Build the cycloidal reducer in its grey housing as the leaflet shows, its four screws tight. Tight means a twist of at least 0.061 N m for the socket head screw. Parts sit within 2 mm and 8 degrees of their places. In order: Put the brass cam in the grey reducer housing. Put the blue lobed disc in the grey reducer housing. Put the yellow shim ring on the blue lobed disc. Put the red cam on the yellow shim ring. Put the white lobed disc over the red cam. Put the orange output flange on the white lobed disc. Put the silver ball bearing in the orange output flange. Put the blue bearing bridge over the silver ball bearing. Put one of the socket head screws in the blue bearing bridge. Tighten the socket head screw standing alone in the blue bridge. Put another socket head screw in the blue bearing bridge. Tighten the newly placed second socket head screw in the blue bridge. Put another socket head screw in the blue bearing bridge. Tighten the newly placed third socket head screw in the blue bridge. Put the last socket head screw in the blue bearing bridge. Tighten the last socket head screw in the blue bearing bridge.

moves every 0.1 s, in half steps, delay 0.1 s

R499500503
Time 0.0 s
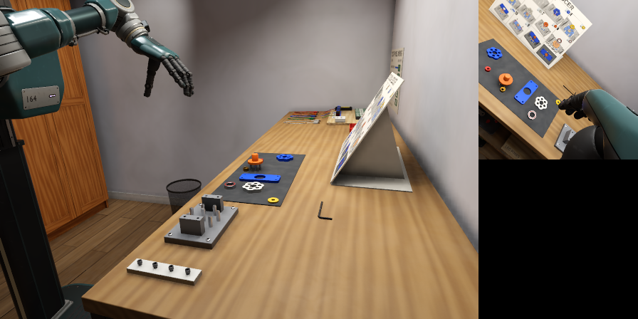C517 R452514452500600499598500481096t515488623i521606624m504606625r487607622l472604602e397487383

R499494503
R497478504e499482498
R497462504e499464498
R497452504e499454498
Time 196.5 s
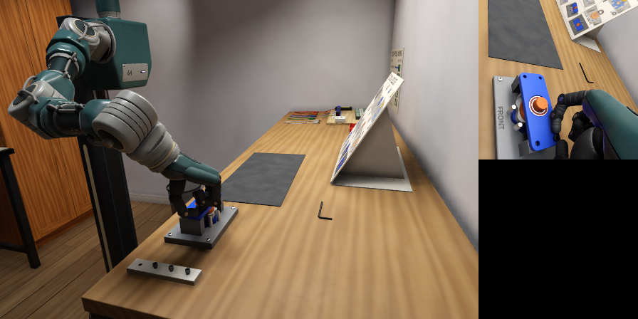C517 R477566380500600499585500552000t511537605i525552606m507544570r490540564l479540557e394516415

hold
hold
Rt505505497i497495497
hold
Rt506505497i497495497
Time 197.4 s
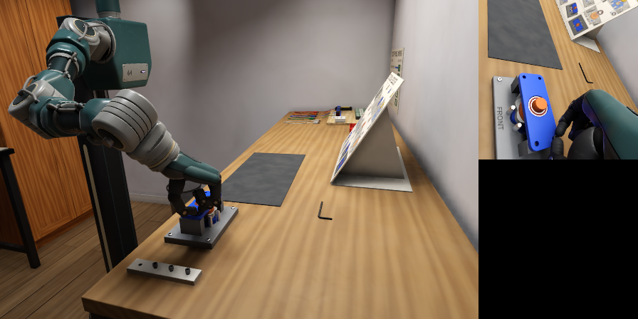C517 R477566380500600499585500552000t518536606i519554608m507544570r490540564l479540557e394516415

Rt502498499i500504499
Rt501497500i499505500
Rt498498500i501504500
Rt494499500i505501500
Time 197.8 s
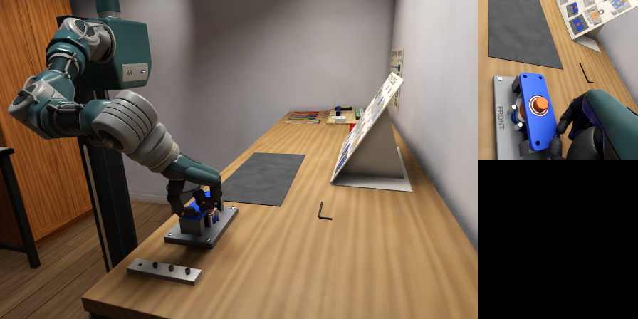C517 R477566380500600499585500552002t520534606i518558607m507544570r490540564l479540557e394516415

Rt491501500i507498500
Rt492501500i506497500
Rt497503500i503496500
Rt502505499i499494499
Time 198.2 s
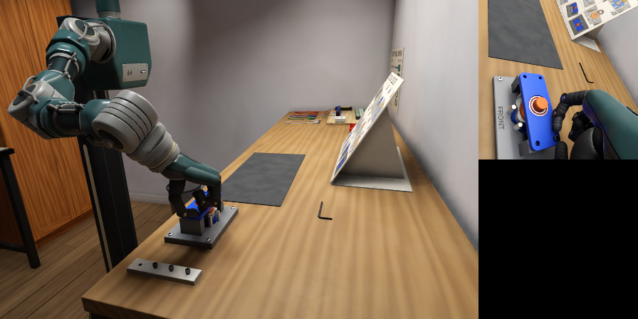C517 R477566380500600499585500552000t510535606i526556607m507544570r490540564l479540557e394516415

Rt505507499i496492498
Rt506505499i496494498
hold
R499500503
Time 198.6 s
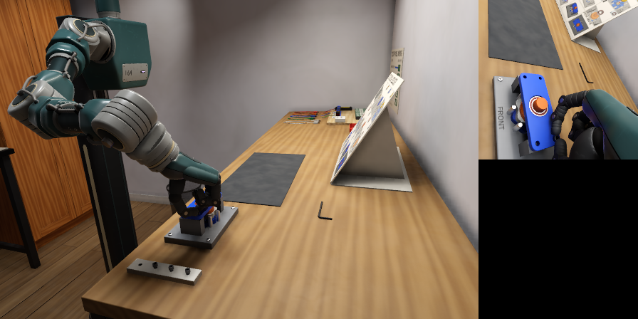C517 R477566380500600499585500552000t513537606i525552608m507544570r490540564l479540557e394516415

hold
Ri497495496
Rt504505497
Ri497495496
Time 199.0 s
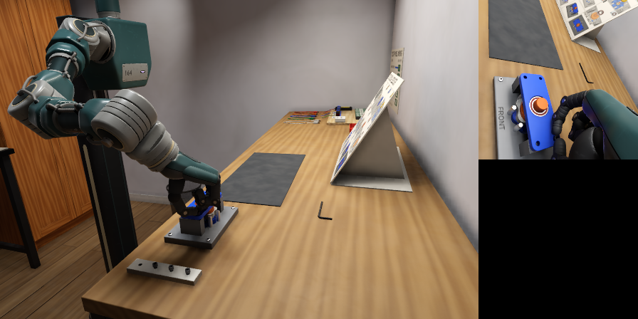C517 R477566381500600499585500552000t514537606i523553608m507544570r490540564l479540557e394516415

hold
Rt504506497
Rt501500500i499500499
Rt500499499i500502499
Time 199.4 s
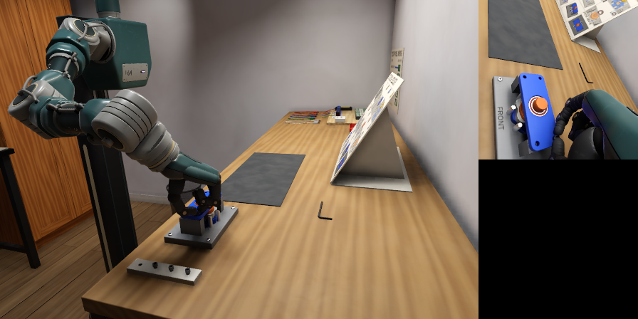C517 R477566380500600499585500552000t517536606i521554608m507544570r490540564l479540557e394516415

Rt500498499i501504499
Rt499498500
Rt496499500i503501500
R497496504t494500500i504499500
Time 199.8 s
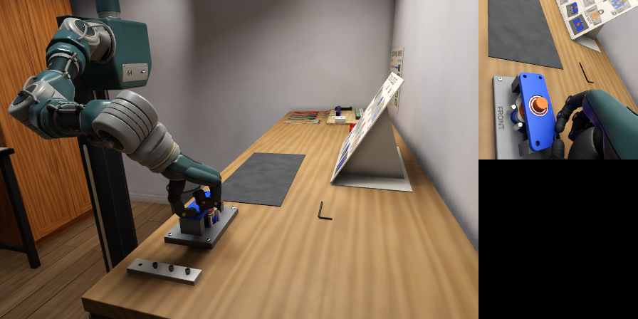C517 R477567380500600499585500552002t516534605i522558607m507544570r490540564l479540557e394516415

Rt494501500i505498500
Rt497501500i502497500
Rt501504500i499495499
Rt504506499i496493498
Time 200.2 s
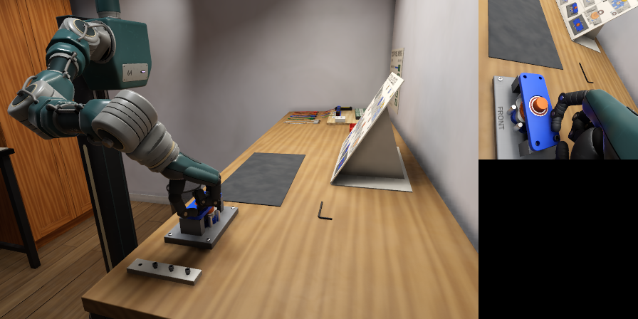C517 R477566380500600499585500552000t510536605i526555607m507544570r490540564l479540557e394516415

Rt505507498i496493497
Rt505505499i497495498
hold
hold
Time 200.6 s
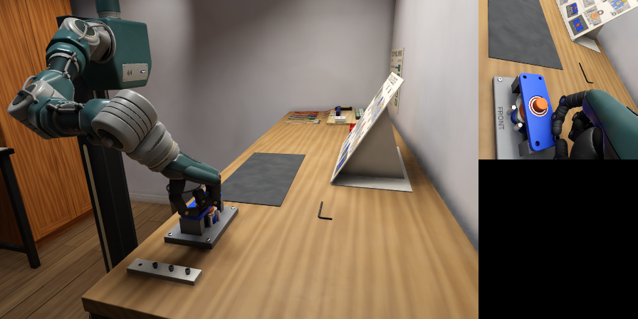C517 R477566380500600499585500552000t512538606i524552608m507544570r490540564l479540557e394516415

Ri498495497
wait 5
Rt503504497i499496497
Rt500500499i501500499
Rt498498499i502503500
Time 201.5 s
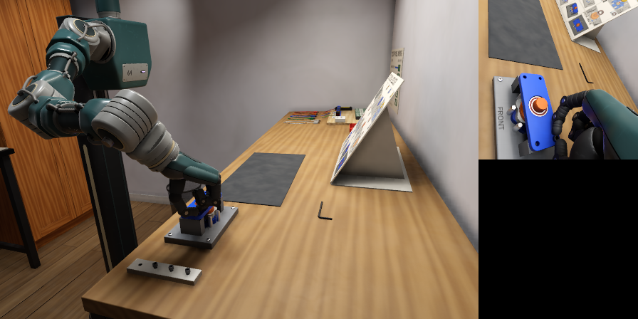C517 R477566380500600499585500552000t512538607i524552608m507544570r490540564l479540557e394516415

Ri502504500
Rt501497500i499504500
Rt504498500i496503500
Rt506498500i495503500
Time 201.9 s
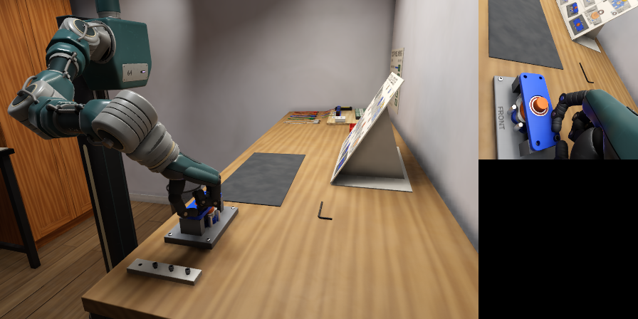C517 R477566380500600499585500552000t511536606i526556607m507544570r490540564l479540557e394516415

Rt499500500i501500500
Rt499500500i500501500m500500501r500500501l500500501
Rt502499501i497502501m499500504r500500502l500499503
Ri495503501r500500502
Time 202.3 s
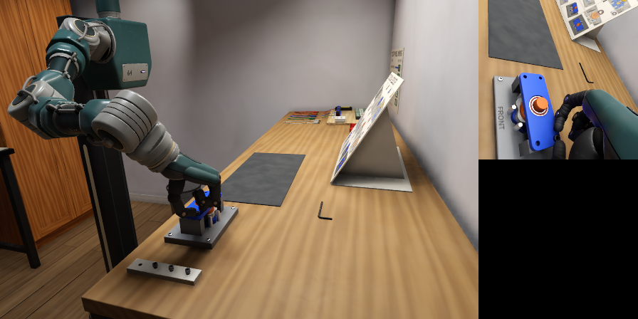C517 R477566380500600499585500552002t514534606i523558607m507544571r490540564l478540557e394516415

hold
R499496503
R499496503503500501500
hold
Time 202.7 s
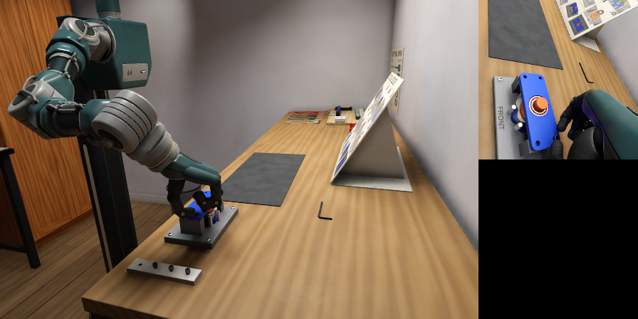C517 R477566380500600499585500552004t517533606i518561608m506544574r490540566l478539560e394516415

R500498504500500500500
hold
R497496504
hold
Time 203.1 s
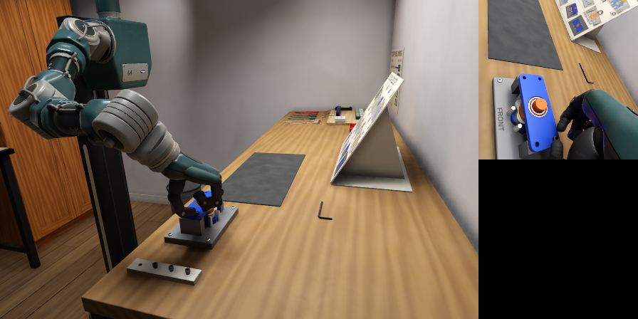C517 R477566381500600500585500552004t517533606i518561608m506544574r490540566l478539560e395516415

hold
Rt500505500i500495500
hold
Ri500494500
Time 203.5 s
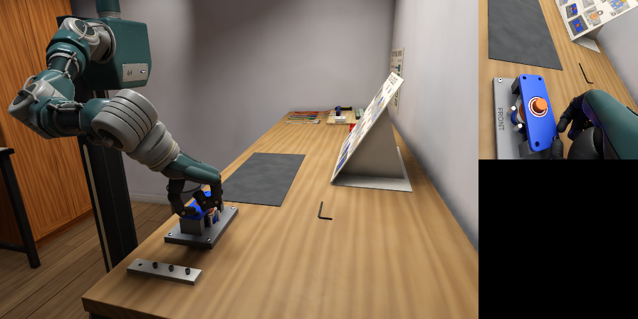C517 R477566380500600500585500552000t517536607i518558608m506544574r490540566l478539560e395516415

R499498503t501498499i501494499
Ri500499499
Rt500500498i500498498m500500499r500500499l501500499
Rt500505498i501496497m500500497r500500497l501500497
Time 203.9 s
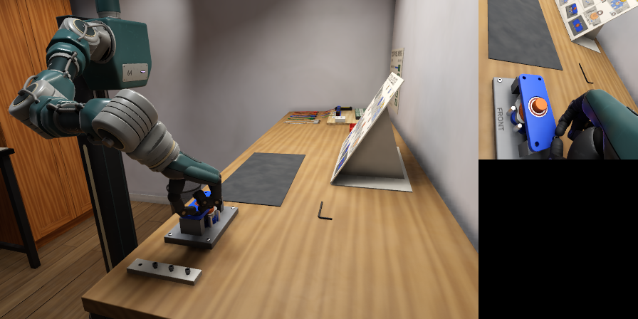C517 R477566380500600500585500552000t518535606i519554608m506544574r490540566l478539560e395516415

hold
Rm500500497r500500497l501500497
Rm500500497r500500497
Rm500500497l501501498
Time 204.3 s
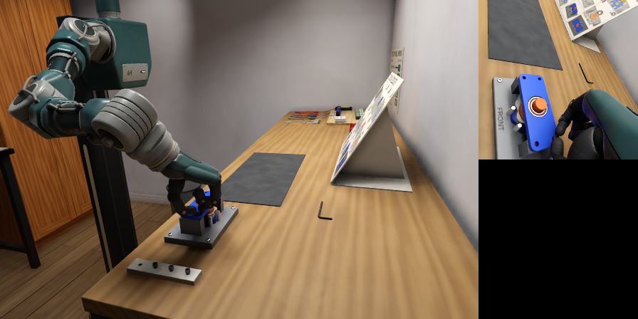C517 R477566380500600500585500552000t518536606i519554608m506544570r490540562l479539556e395516415

Rm500500497r500500497l500500498
hold
Rm500500497r500501497l500500498
hold
Rm500500497l500501498
